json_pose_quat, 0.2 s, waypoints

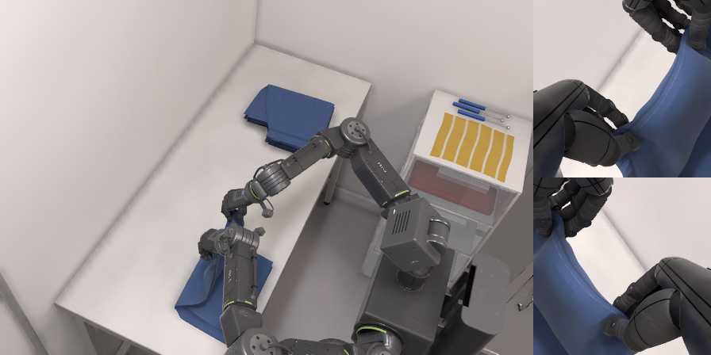R 544 -60 1009, 0 0 -100, 94 34 0, 3, tips 14 31 104, 18 47 107, 3 46 107, -11 40 103, -23 40 92. L 541 56 1005, 0 0 -100, -94 35 0, 0, tips 17 -37 104, 18 -52 106, 2 -42 107, -11 -38 102, -23 -40 92. Base. Camera 212 752 2268, 19 -61 -77, -91 -39 9
{"right": {"position": [0.544, -0.060, 1.009], "rotation": [0.001, -0.573, -0.819, -0.002], "gripper": 0.003, "thumb": [0.014, 0.031, 0.104], "index": [0.018, 0.047, 0.107], "middle": [0.003, 0.046, 0.107], "ring": [-0.011, 0.040, 0.103], "little": [-0.023, 0.040, 0.092]}, "left": {"position": [0.541, 0.056, 1.005], "rotation": [0.000, 0.572, -0.820, -0.001], "gripper": 0.000, "thumb": [0.017, -0.037, 0.104], "index": [0.018, -0.052, 0.106], "middle": [0.002, -0.042, 0.107], "ring": [-0.011, -0.038, 0.102], "little": [-0.023, -0.040, 0.092]}, "base": [0.000, 0.000, 0.000]}

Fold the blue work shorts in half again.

{"right": {"position": [0.541, -0.061, 1.011], "rotation": [0.000, -0.573, -0.819, -0.002], "gripper": 0.000, "thumb": [0.020, 0.073, 0.074], "index": [0.015, 0.017, 0.090], "middle": [0.005, 0.028, 0.097], "ring": [-0.010, 0.039, 0.102]}, "left": {"position": [0.538, 0.057, 1.006], "rotation": [-0.001, 0.573, -0.820, 0.000], "thumb": [0.021, -0.076, 0.074], "index": [0.016, -0.024, 0.093], "middle": [0.005, -0.026, 0.097], "little": [-0.023, -0.041, 0.092]}}
